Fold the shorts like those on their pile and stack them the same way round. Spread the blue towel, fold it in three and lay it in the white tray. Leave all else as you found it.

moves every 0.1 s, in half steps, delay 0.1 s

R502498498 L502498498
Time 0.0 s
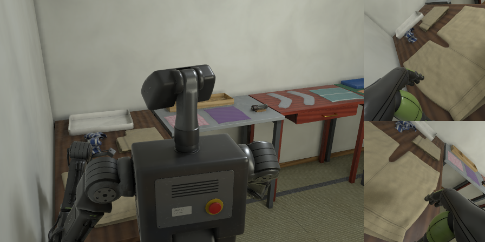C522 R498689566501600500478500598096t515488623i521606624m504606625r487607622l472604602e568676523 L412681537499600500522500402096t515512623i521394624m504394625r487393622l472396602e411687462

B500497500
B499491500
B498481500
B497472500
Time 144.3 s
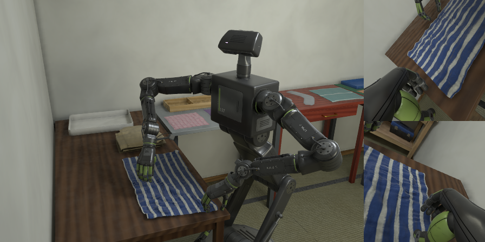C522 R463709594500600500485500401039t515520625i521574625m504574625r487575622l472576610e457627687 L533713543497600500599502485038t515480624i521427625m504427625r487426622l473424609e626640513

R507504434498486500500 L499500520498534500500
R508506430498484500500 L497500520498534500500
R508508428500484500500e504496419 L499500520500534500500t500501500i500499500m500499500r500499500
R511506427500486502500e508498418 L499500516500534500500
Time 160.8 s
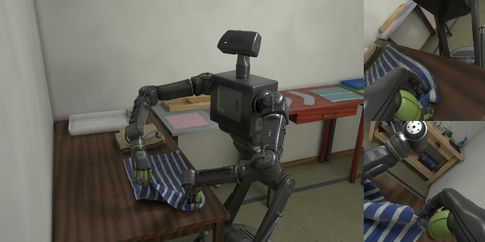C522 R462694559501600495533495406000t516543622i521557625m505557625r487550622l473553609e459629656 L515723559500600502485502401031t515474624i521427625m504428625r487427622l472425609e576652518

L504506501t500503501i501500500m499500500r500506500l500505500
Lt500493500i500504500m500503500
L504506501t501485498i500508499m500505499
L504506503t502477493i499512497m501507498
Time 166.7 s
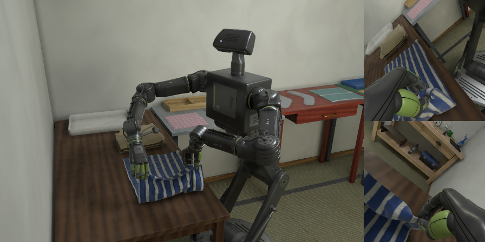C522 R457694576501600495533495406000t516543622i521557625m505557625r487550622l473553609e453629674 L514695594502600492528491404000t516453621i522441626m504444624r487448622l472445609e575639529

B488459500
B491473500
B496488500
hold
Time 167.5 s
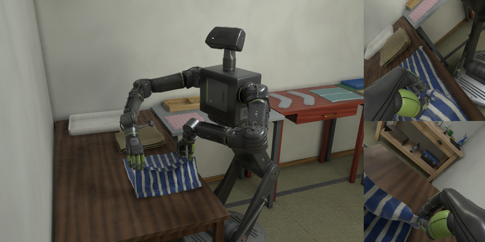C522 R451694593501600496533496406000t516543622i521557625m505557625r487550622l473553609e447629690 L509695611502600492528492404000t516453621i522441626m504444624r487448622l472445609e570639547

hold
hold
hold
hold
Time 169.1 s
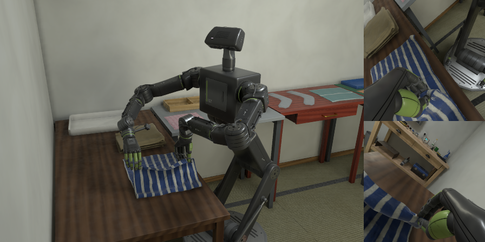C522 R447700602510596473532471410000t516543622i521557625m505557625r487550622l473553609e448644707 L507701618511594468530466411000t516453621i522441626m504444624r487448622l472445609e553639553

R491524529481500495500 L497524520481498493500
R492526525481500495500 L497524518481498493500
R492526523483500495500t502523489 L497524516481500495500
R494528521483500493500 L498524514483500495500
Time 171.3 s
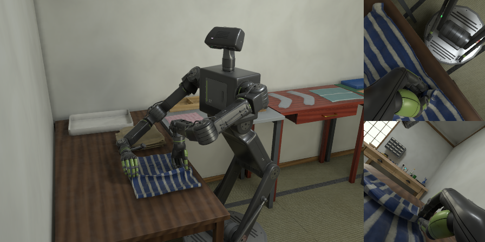C522 R442718614523572435524431432000t516543622i521557626m505557626r487550622l473552609e465674715 L505717626525567430522426436000t516453621i522441626m504444624r487448622l472445609e526645578

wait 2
Rt502521490i499483493m500491496l500501500 Lt502485493i498514495m501504498
Rt501513495i499488496m500493498r500502500l500503500 Lt501489496i498512496m501503499
Rt499500500i500496498m500498499r500506500l500506500 Lt501491496i499511496
Rt498494502i500499500m500500499r500507500l500506500 L502498500t501497499i499509497m500502499r500498500l500499500
Rt498492502i500501500m500502499r500506500l500506500 L502500502t500507502i499504499m500499500r500495500l500496500
Rt499492502i500502500r500504500 Lt499512503i499501500m500498501r500494500l500494500
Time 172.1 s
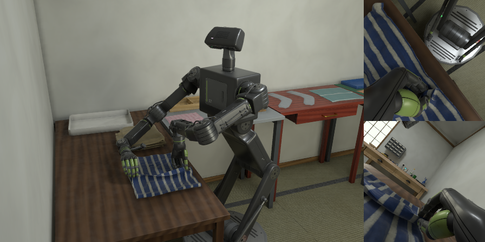C522 R442718614523572435524431432001t516541623i521557625m504557625r487555622l473557609e465674715 L505717626525567430522426437000t516453621i522441626m504444625r487447622l472445609e526645578

R502498500t500496500 Lt500511503m500497501
Rt500499500 Li500499500m500498501
R504498503t500498500i500503500m500503500r500503500l500503500 L502498500t500505500i500497500m500497500r500496500l500497500
R501496504502500500500t500498500 L502496502502498500500
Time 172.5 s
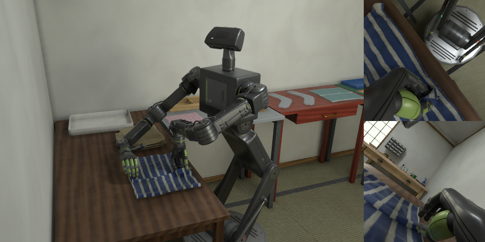C522 R442718615523572435524431432009t515534624i521559625m504558625r487559622l473561609e465674715 L504717626525567430522426437008t515465625i521442626m504441626r487441622l472439609e525645579

R501496506504500503500t500496500i500505500m500505500r500505500l500505500 L501496506504498503500t500505500i500495500m500495500r500495500l500495500
R501494504504500503500 L501496506504500503500
R501494504504500501500t500495500i500505500m500505500r500505500l500505500 L499496506504502503500t500505500i500494500m500494500r500495500l500494500
R499494506506500501500t500496500l500504500 L499496506506500501500
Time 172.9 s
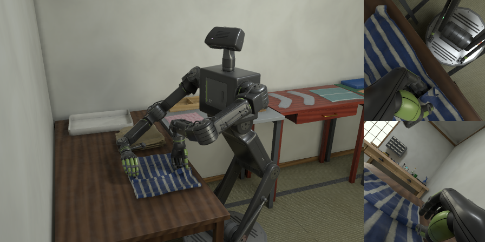C522 R442718616523574436525432431018t515531625i521563625m504563625r487564622l473566609e464673717 L504717627524569432523427435018t515470624i521437625m504437626r487436622l472434609e526646578

R499496506506500503500t500494500i500505500m500505500r500505500l500506500 L501496506506500501500t500505500i500494500m500495500r500494500l500495500
R501494506504500503500i500504500m500504500r500504500l500504500 L501496504504500501500
R501494506504500501500t500494500i500506500m500506500r500506500l500505500 L501496504504500503500t500506500i500495500m500495500r500495500l501495500
R501494506504500501500r500504500 L501496506504500503500
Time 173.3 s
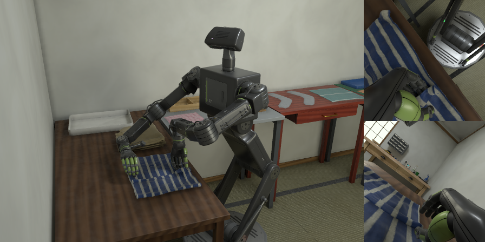C522 R441718617522576439526435428029t515525625i521569625m504569625r487570622l473572609e463672718 L504716629524571434523430433029t515475624i521430626m504431625r487430622l472428609e526646578

R501494504504500503500t500495500i500505500m500505500r500505500l500505500 L501496506504500503500t500506500i500495500m500495500r500495500l500495500
R499496506506500503500 L501494506506500501500m500496500
L501496504
R502496502
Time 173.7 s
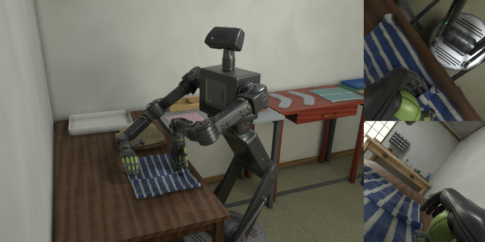C522 R441717619521578441526438426041t515519625i521575625m504575625r487575622l472577609e462671720 L503716630523574436524432430041t515481624i521425626m504425625r487424622l472423609e526646577

hold
hold
hold
R507496497511500504500 L501496496513500506500e516494476
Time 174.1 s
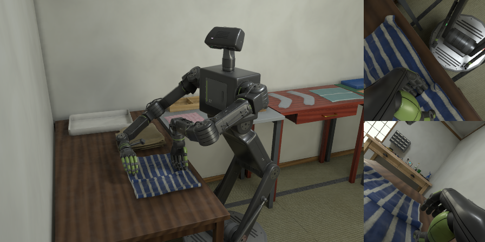C522 R441717619521579442526438426042t514519625i521575625m504575625r487576622l472578609e462670720 L503716631523574437524433430043t515482624i521424626m504424625r487424622l472422609e526646577

R509494495523500508500 L499494494525500510500
R516490493527500511500 L498494489531500511500
R520492491527500509500 L496498489531500509500
R524492492527500509500 L494498489531500509500
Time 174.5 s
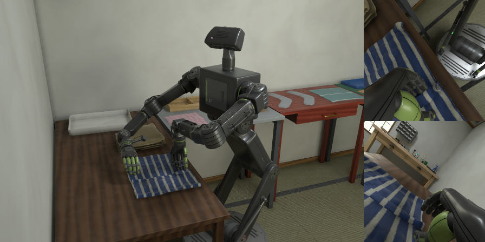C522 R443717618516588455530452417042t514519625i521575625m504575625r487576622l472578609e459665722 L502715630517585451528448419043t515482624i521424626m504424625r487424622l472422609e533646570

R526492492527500511500 L494496489531498511500
R528490491527500511500 L492496486529498511500
R528490491525500508500 L492498486529500511500
R528492491525500508500 L494500487531500511500
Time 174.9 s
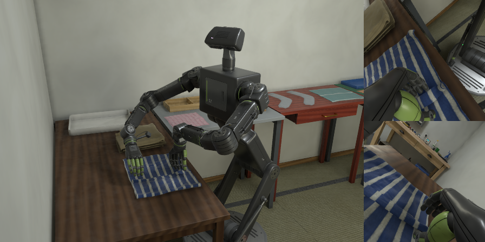C522 R447716617509596473532472410042t514519625i521575625m504575625r487576622l472578609e453656720 L500715628510595471532469410043t515482624i521424626m504424625r487424622l472422609e544648562

R526496490527500509500 L496500485531500511500
R526498488529500509500 L498500486531500509500
R526500488529500509500 L498500487531500509500
R529502487529500509500 L498502487532500512500
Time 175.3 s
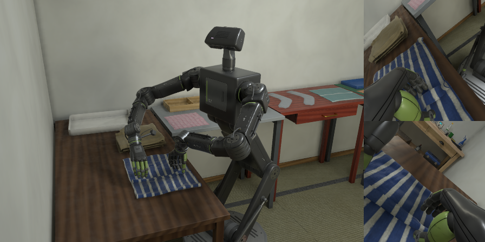C522 R452716616503600493534493406042t514518625i521575625m504575625r487576622l472578609e449648713 L498716626503600494533493406043t515482624i521424626m504424625r487424622l472422609e555651556

R526504488529502511500 L500504488532500512500
R522508490529502511500 L500506488531498511500
R516510493527500509500 L502508490529498511500
R509514497517500505500 L501512496519500507500e524520504
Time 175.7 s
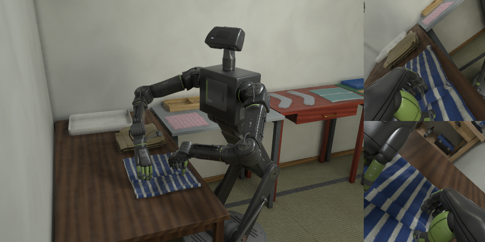C522 R457718614495599515533516407042t514518625i521575625m504575625r487576622l472578609e448643702 L498717624494598518533518407043t515482624i521424626m504424625r487424622l472422609e567657555

R502516500506500503500 L500516500e503510505
R502518502 L500516502
R500514502 L501514504
R502508502
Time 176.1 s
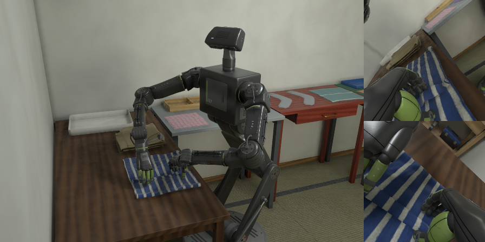C522 R457721614493598520533521408042t514519625i521575625m504575625r487576622l472578609e449643697 L498721624492597523532525409043t515482624i521424626m504424625r487424622l472422609e570660556

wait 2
Ri500501500 Lt501500500
hold
R500496502 L503498505
R499492504 L503492509
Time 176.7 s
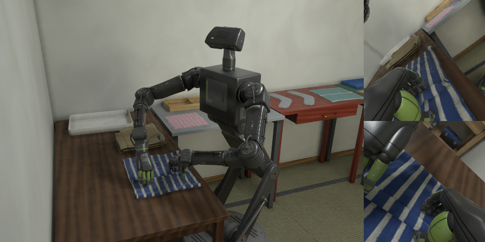C522 R457722614493598519533521408042t514518625i521575625m504575625r487576622l472578609e449644696 L497721624492597523533524409042t515482624i521424626m504424625r487424622l472422609e570660556

R496492513i500501500 L501492516
R494494521e494490511 L498494524
R492496525 L497498530
R492498525 L495498530
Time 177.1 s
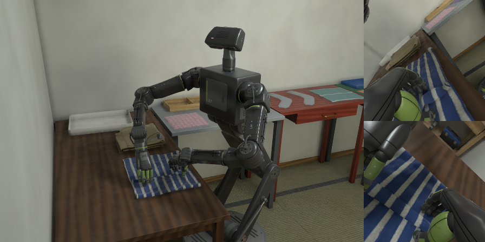C522 R456721616493598520533521408043t515518625i521576625m504575625r487576622l472578609e448643699 L497720627492597523533524409043t515482624i521424626m504424625r487424622l472422609e568660556

R492498525 L495498530
R490498525 L495498528
R492498523 L497498528
R492498523 L497498528
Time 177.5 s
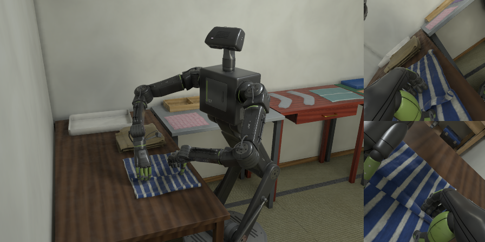C522 R454721621493598519533521408043t515518625i521576625m504575625r487576622l472578609e447642704 L496720633492597523533524409043t515482624i521424626m504424625r487424622l472422609e565662558

R492498525 L497496528
R492498525 L497496528
R492498523 L497498528e480500509
R492498523 L497498530e478498508
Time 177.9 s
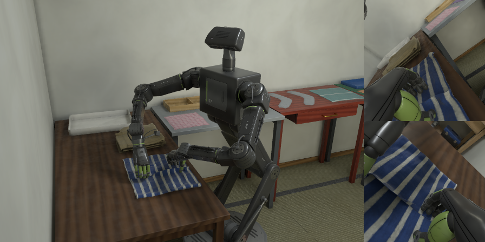C522 R452721626493598519533521408043t515518625i521576625m504575625r487576622l472578609e447641708 L495720639492597523533524409043t515482624i521424626m504424625r487424622l472422609e561663560

R492498525 L495498528
R492498525 L497498528
R492498525 L497498528
R492498523 L497498528
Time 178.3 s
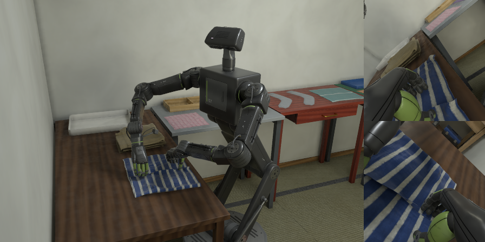C522 R449721631493598519533520408043t515518625i521576625m504575625r487576622l472578609e447641713 L494720645492597523533524409043t515482624i521424626m504424625r487424622l472422609e557663562

R492498523 L497498528
R492496523 L498496526
R492482521i500499500 L498482524
R493468517 L499468520
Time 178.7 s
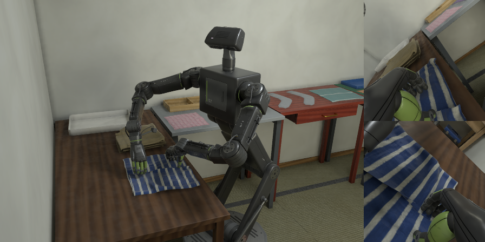C522 R447721637493598519533521408043t515518625i521576625m504575625r487576622l472578609e447641718 L492720651492597523533524409043t515482624i521424626m504424625r487424622l472422609e553664565

R493460515 L501460518
R496462513e496476511 L502462514
R497474508 L501476508
hold
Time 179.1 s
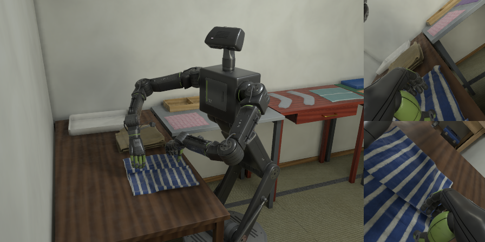C522 R445714640493598519533520408042t515518625i521576625m504575625r487576622l472578609e446636722 L492713655492597523533524409043t515482624i521424626m504424625r487424622l472422609e550662565

L502498500
hold
R502498502t500499500i500501500m500501500r500501500l500501500 L504498503t500501500l500499500
R496500510498500500500 L502498511496500499500
R489500518494500499500 L501500520492500499500i500499500m500499500r500499500
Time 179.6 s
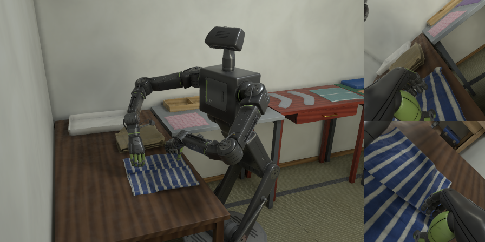C522 R445713640493598519533521408043t515518625i521576625m504576625r487576622l472578609e446636722 L492712655492597523533524409043t515482624i521424626m504424625r487424622l472422609e550661565

R481502527492500499500 L497502530490500498500
R476502532492500497500m500501500l500501500 L498504536490500496500t500501500l500499500
R473504536492500497500 L499506540492500497500
R471504538492500497500 L499506542492500497500
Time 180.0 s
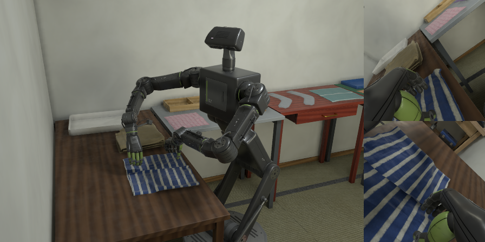C522 R441714646495599515533516407044t514517625i521576625m504577625r487577622l472579609e448637729 L491712661494598517533518407044t515483624i521424626m504423626r487423622l472421609e544662570

R469504541492500499500 L498504544492500497500
R469504541492500499500t501499500i500501500r500501500 L496504544490500498500i500499500m500499500r500499500
R469506541492500497500 L496506544490500498500
R471504540494500497500t500498500i500501500m500501500r500501500l500501500 L498506544492500497500t500501500i500499500l500499500
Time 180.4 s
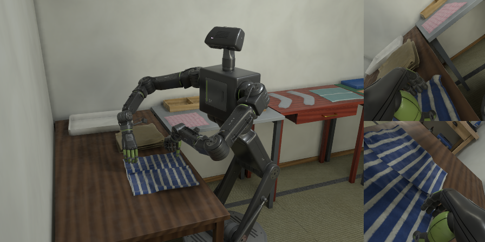C522 R434715654497600509533509406045t515517625i521577625m504577625r487577622l472580609e450638736 L490714670496599510534511406045t515483624i521423626m504423626r487423622l472421609e537663578

R473504536494500499500t500499500r500501500 L499504540492500497500
R476502532492500499500t500499500i500501500r500501500l500501500 L498502536492500499500t500501500i500499500m500499500r500499500l500499500
R481502527492500497500e506500513 L499502530490500498500
R486502522494500497500 L500502524492500499500
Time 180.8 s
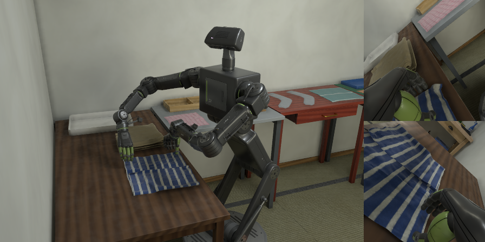C522 R427717662499600503533503406047t515516625i521578625m504578625r487578622l472580609e452640741 L489716679499600504534504406047t515484624i521422626m504422626r487422622l472420609e530664587

R492498511496500499500 L502500514496500499500
R499498504 L502498502498500500500e498506510
L502498498e501506504
hold
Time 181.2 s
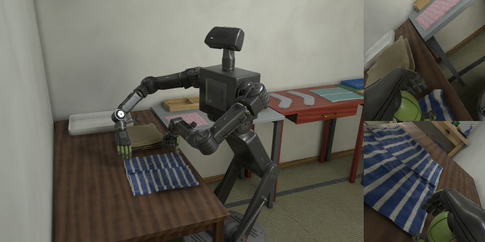C522 R425717665500600500533500406047t515516625i521578625m504578625r487579622l472581609e453639743 L488716682500600500534500406047t515484624i521422626m504421626r487421622l472420609e528664591

hold
R502504500 L502504500
R504510499 L502510500e511516508
R505514497 L502514498e517524509
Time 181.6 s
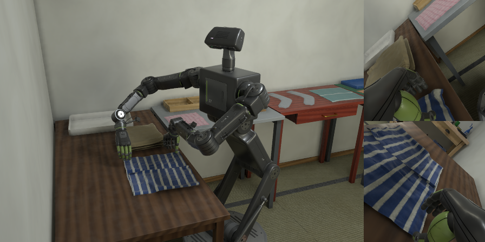C522 R425718665500600500533500406047t515516625i521578625m504578625r487579622l472581609e453640743 L488717682500600500534500406048t515484624i521422626m504421626r487421622l472420609e528664591

R504516499 L504516499e515524509
R504518499 L504518499e512524510
R504516499 L502518500e512522510
R504514499 L502516500e512518510
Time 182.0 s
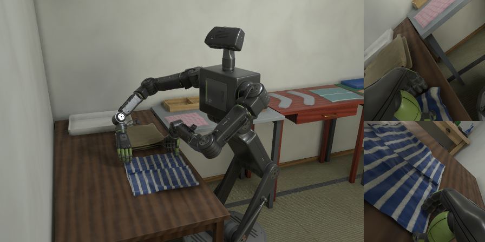C522 R425722665500600500533500406047t515516625i521578625m504578625r487579622l472581609e453642741 L488721682500600500534500406048t515484624i521422626m504421626r487421622l472420609e532670593

R504510499 L502512500e512516510
R504504499 Le507510507
R504504501
hold
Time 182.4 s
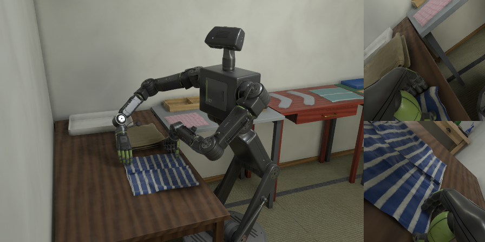C522 R425724664500600500533500406048t515515625i521578625m504578625r487579622l472581609e453642741 L488723682500600500534500406048t515485624i521422626m504422625r487421622l472420609e534673595

Rm500501501
Rt500501500r500496500l500496500 Lt500499500i500501500r500504500l500504500
Rt500508499i500497500m500499500r500494500l500494500 L503504496t500494500i500503500m500502500r500506500l500506500
Rt501514498i500493500m500497500 Lt501488499i500506499m500503499
Rt501517497i500491499m500496499 Lt501483498i500509499m500505499
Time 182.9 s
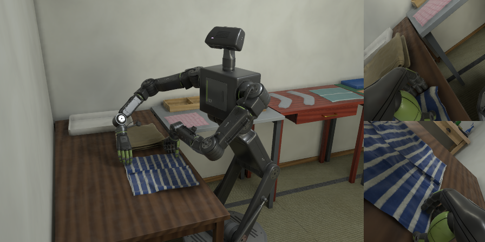C522 R425724664500600500533500406043t515519624i521577625m504577625r487574622l472576609e453643741 L488723682500600500534500406045t515483624i521423626m504423625r487426622l472424609e534673595

Rt501510498m500496499r500497500l500497500 Lt500501500i500499500m500500501r500497500l501496500
Rt500503500m500496500r500496500l500496500 Lt500508501m500499501
Rt499497501i500499500r500496500l500496500 Lt500512502i500494501l500497500
Rm500499501r500498500 Lt500507501i500498500m500500501r500501500l500501500
